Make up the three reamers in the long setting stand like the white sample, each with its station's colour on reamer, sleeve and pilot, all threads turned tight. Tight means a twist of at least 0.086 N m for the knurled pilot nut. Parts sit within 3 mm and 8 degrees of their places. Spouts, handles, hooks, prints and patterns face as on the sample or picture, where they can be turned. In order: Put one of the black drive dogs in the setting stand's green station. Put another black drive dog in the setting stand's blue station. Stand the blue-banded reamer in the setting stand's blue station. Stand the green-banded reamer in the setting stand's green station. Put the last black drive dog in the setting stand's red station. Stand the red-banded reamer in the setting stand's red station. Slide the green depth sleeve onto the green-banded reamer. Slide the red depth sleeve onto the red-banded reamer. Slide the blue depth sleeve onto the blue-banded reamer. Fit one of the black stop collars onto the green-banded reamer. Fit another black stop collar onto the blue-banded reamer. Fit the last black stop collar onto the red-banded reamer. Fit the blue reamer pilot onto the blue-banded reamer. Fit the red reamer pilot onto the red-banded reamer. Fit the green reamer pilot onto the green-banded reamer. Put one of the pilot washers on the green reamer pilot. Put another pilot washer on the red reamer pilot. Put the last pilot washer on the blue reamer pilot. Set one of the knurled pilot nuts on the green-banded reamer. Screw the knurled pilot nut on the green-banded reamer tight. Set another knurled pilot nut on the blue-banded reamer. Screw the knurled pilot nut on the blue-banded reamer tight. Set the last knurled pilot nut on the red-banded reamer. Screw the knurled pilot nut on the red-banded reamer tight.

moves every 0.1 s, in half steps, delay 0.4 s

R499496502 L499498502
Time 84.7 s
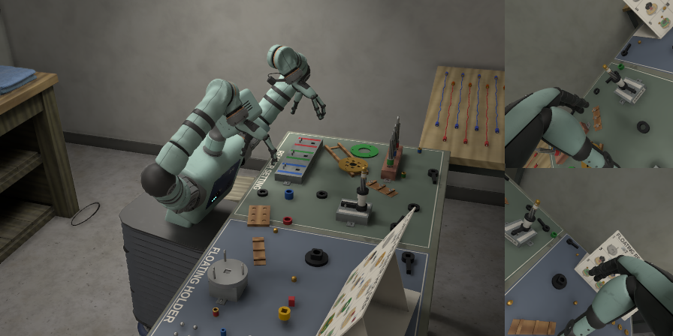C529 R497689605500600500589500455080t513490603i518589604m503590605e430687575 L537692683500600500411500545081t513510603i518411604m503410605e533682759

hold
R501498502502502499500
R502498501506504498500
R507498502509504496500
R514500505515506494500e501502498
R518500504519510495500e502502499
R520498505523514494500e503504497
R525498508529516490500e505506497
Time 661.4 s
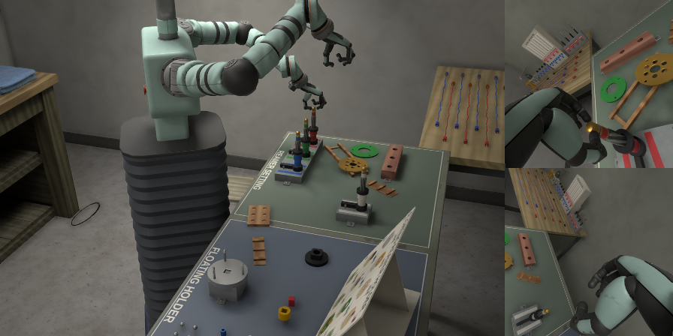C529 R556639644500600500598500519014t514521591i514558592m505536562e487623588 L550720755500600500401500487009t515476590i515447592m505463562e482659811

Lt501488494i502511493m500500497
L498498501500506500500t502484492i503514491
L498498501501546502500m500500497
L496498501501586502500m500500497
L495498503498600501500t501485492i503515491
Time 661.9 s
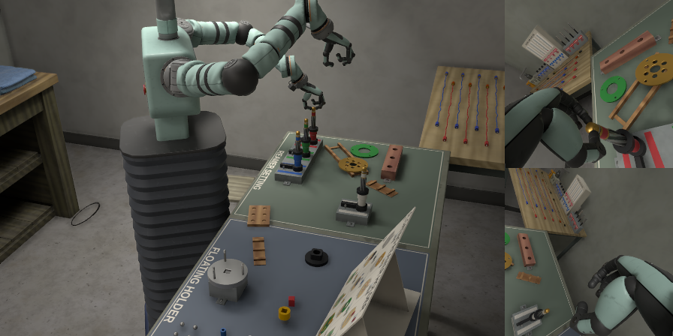C529 R555639644500600500598500519014t514521591i514558592m505536562e487623588 L549720755500600500401500487004t514474590i515452591m505464561e482659811

L497498503498598501500t499484492m500500497
L499498502498594499500i503516490
L501498502499592498500m500500497
L500498500498576499500
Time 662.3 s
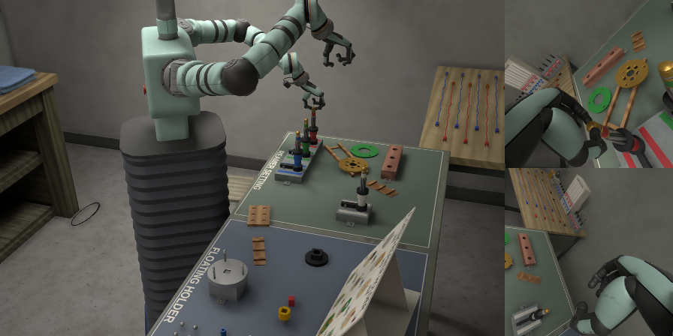C529 R555639644500600500598500519014t514521591i514558592m505536562e487623588 L549720755499600501407499538003t519473590i515451592m506464558e478657815

L498498499498540499500
L496498501498512501500
Lt499488494i502511493m500499499
Li502511494
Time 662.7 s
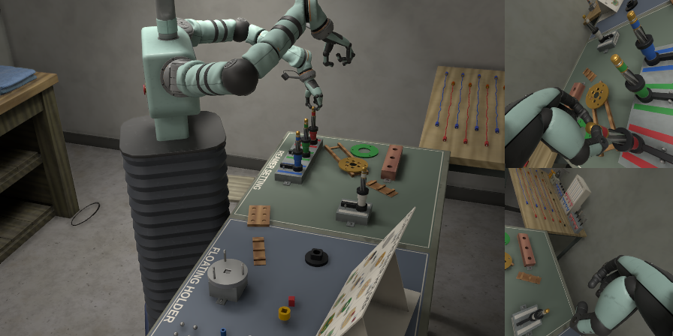C529 R555639644500600500598500519014t514521591i514558592m505536562e487623588 L550720755500600501444499583002t520472590i516451592m506464555e479657815

Lt497502502i499498503m500500509
Lt497498502i500500502
hold
Lt499500500i500500501
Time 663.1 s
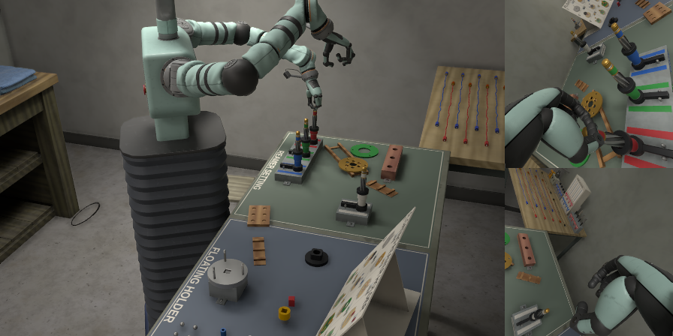C529 R555639644500600500598500519014t514521591i514558592m505536562e487623588 L549720755500600500454500589000t518466588i517458589m506463553e480660813

Lt500497497i501504497m500500498
Lt500495496i501506496
Lt500497498i500502497
Lt499506500i498493500m500500501
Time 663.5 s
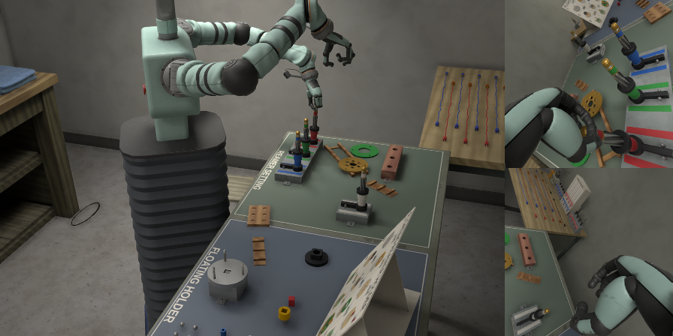C529 R555639644500600500598500519014t514521591i514558592m505536562e487623588 L549720755500600500454500589000t515466591i516457592m506464563e480660813

Lt499513501i498485501
Lt499514501i498485501
Li498488501
Lm500500501
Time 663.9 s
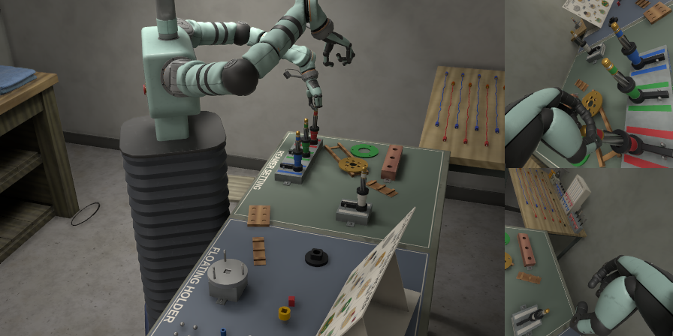C529 R555639644500600500598500519014t514521591i514558592m505536562e487623588 L549720755500600500454500589000t515467589i516456590m506464560e480660813

hold
L498496501
L498482501
L496468501500498500500
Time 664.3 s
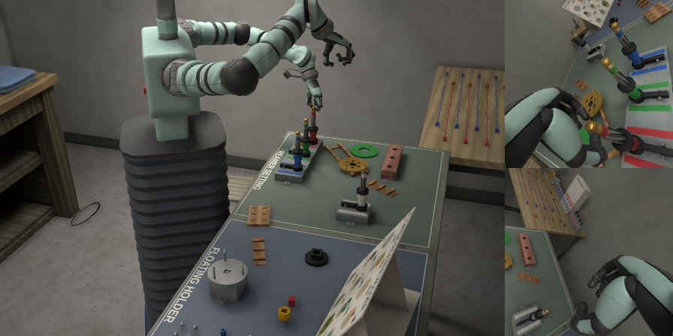C529 R555639644500600500598500519014t514521591i514558592m505536562e487623588 L550720755500600500454500589015t514480590i514441592m506464562e480660813

L496472501502468499500
L498488501502430499500
L496496501500412500500
L494496500498410501500e499494502
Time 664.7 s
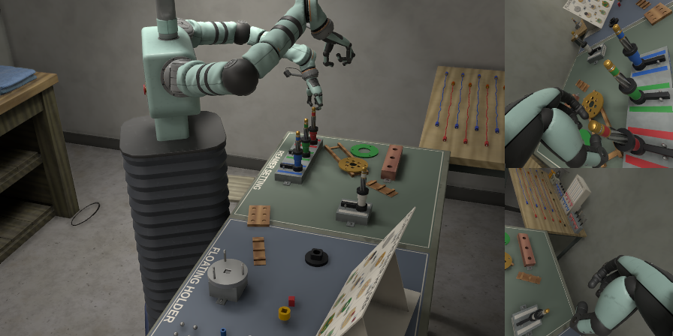C529 R555639644500600500598500519014t514521591i514558592m505536562e487623588 L549717755500600500453500588016t514481590i514440592m506464562e479658814

L498496499499406498500
L500496500499396498500
L500496500499406498500
L499496496501446498500
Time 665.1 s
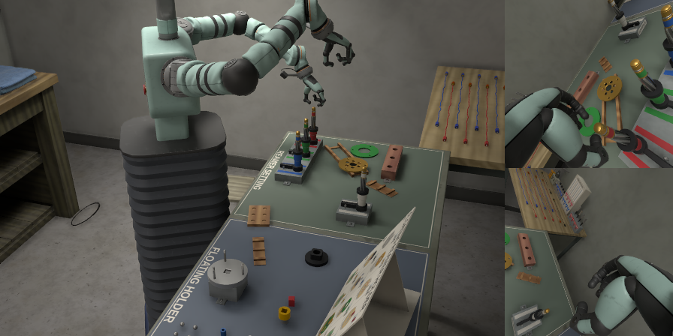C529 R555639644500600500598500519014t514521591i514558592m505536562e487623588 L549716755499600501412499547016t514481590i514440592m506464562e478652816

L496496493
L493498498
L494498502
hold
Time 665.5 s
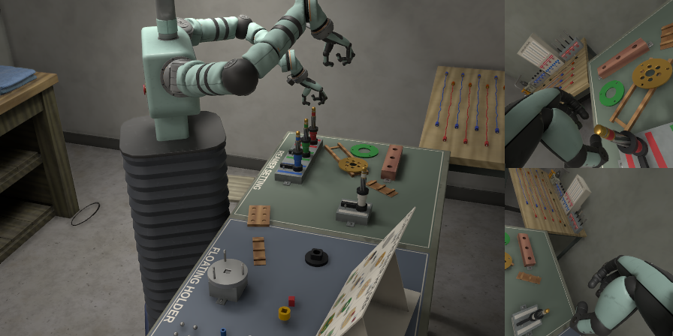C529 R556639644500600500598500519014t514521591i514558592m505536562e487623588 L549716754500600500401500488016t514481590i514440592m506464562e483654811

hold
L499506502i500501500
L501516504t500497500i500503499m500500499
L502518506t500498500i500502500m499500500
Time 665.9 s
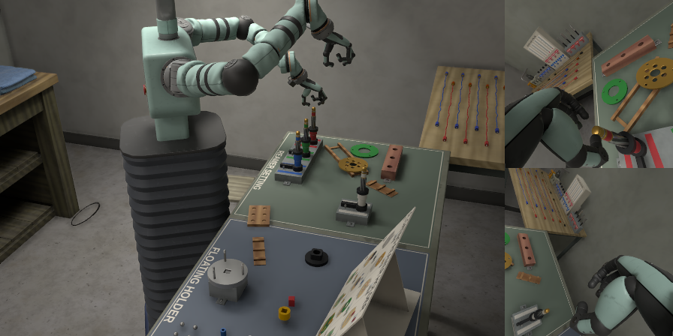C529 R555639644500600500598500519014t514521591i514558592m505536562e487623588 L549716754500600500401500487016t514481590i514440592m506464562e483654811

L500516506t500497499i500503499m500500499
Lt500500501i500501500m500500501
L497500503t500499499i500503499m500499500
Lt500501500i500499500
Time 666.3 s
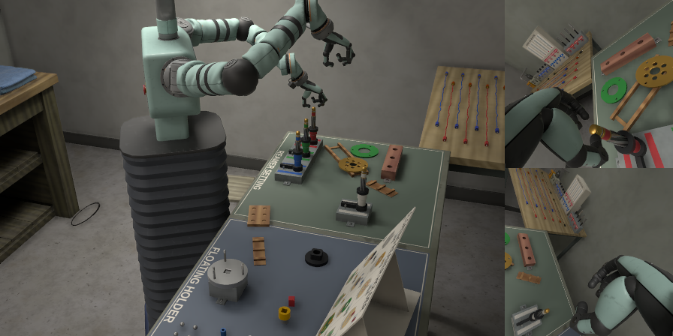C529 R556639644500600500598500519014t514521591i514558592m505536562e487623588 L549719754500600500401500487014t514479590i514442591m505464562e483656810

Lt500496500i500504501
hold
Li501504500
Lt501497500i501505500
Li501505500
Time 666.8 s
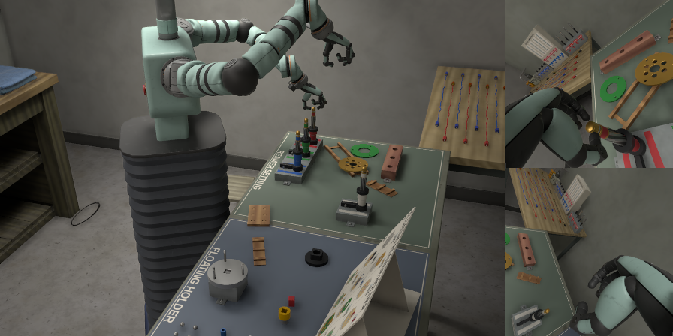C529 R555639644500600500598500519014t514521591i514558592m505536562e487623588 L549720755500600500401500487012t514478590i514443591m505463562e483657810

Lt500498500i500505500
Lt500502500i500501500
Lt500495497i501506496m500501499
Lt501488494i502511493m500500497
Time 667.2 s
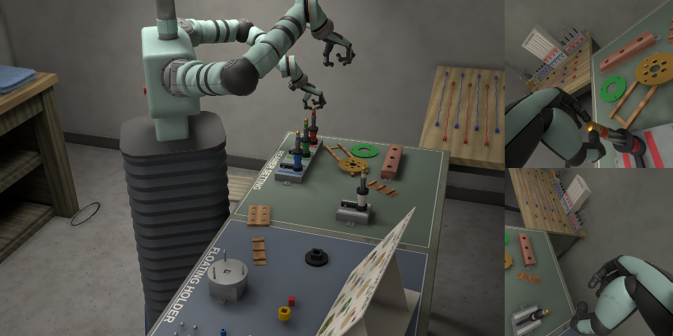C529 R555639644500600500598500519014t514521591i514558592m505536562e487623588 L549720755500600500401500487006t514474591i515448592m505463562e483657810

Lt502484491i503514490
L498498501500524500500t502485492i503513491m500500497
L498498501500568500500t502484492i503515491m500500497
L496498501499594502500
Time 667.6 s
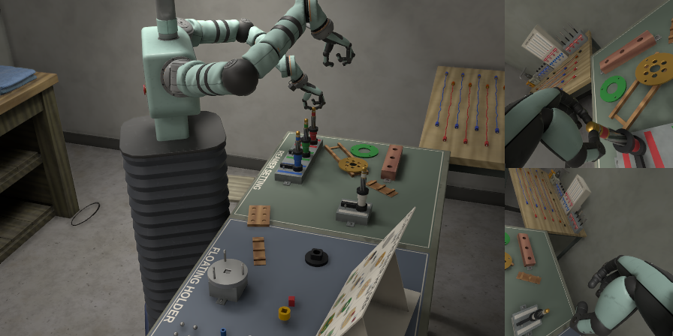C529 R555639644500600500598500519014t514521591i514558592m505536562e487623588 L549720755500600500401500487004t514474590i515451591m505463562e483657810

L497498503498594501500m500500497e491470515
L499498504498588499500
L501498502500586500500
L500500500500588500500i503516490m500500498
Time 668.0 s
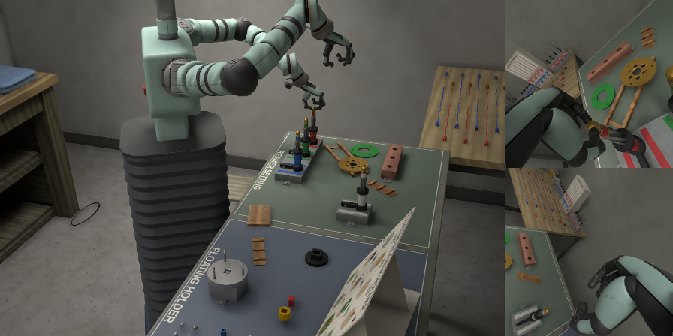C529 R555639644500600500598500519014t514521591i514558592m505536562e487623588 L549720755499600501404499529003t517473590i515451591m505463557e479655815

L498498499498568499500
L496498499498532499500
Lm500499498
L494498502t498490494i502511493
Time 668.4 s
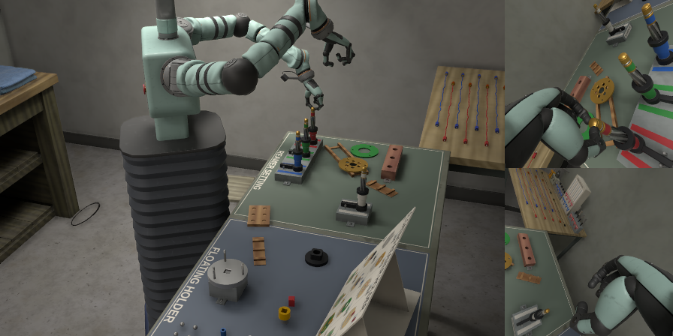C529 R555639644500600500598500519014t514521591i514558592m505536562e487623588 L550720755500600501442499581002t517472590i515451592m505463555e480655814

Lt498493496i502509495
Lt498491495i502511493
Lt500496498i500505497
L494498502t501496498i500505497
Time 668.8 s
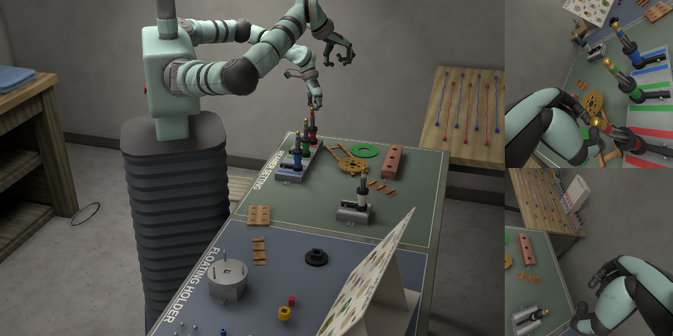C529 R556639644500600500598500519014t514521591i514558592m505536562e487623588 L550720755500600500453500589001t517471590i516452592m505463553e480658813

L494498502t501495497i501506496
Lt500499504i499497503m500501510
hold
Lt500499503
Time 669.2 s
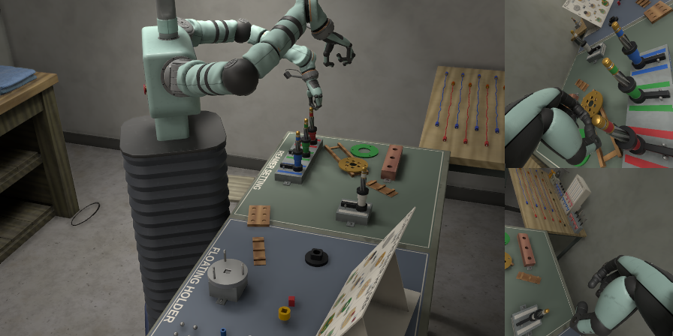C529 R556639644500600500598500519014t514521591i514558592m505536562e487623588 L550720755500600500453500589000t515466587i516457589m505462552e480658813

Lt500501500i500501500
Lt501499498i501503498
Lt500503500i500499499
Lt500510501i499490500
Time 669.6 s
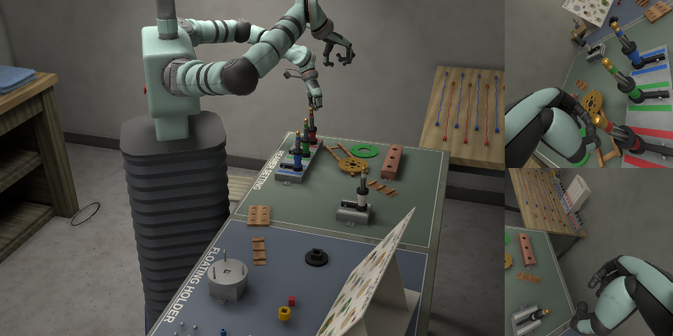C529 R555639644500600500598500519014t514521591i514558592m505536562e486623588 L549720755500600500453500589000t515465591i516454592m505463561e480658813

Lt499513501i498486500
Lt499513501i498488500
Li499493500
Lt500504500
hold
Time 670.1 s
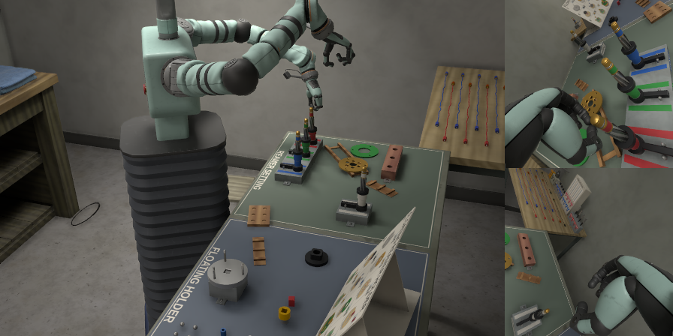C529 R556639644500600500598500519014t514521591i514558592m505536562e487623588 L549720755500600500453500589005t515473591i515447591m505463562e480658813

L498494501
L498478501
L498468501500492500500
L498476501500458500500
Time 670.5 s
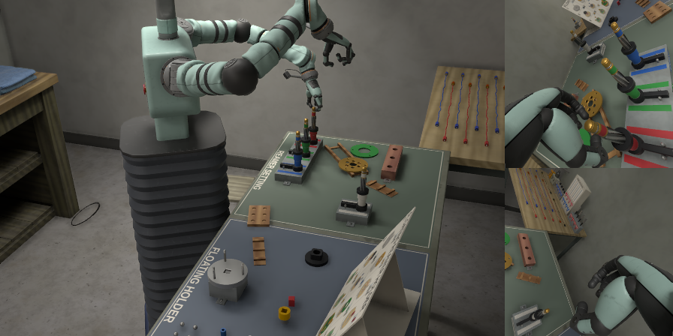C529 R555639644500600500598500519014t514521591i514558592m505536562e487623588 L549720755500600500453500589016t514481591i514440591m505463562e480658813

L496490501500426500500
L494496502500414500500e498462507
L494498500500412500500e500502500
L498496499500408500500
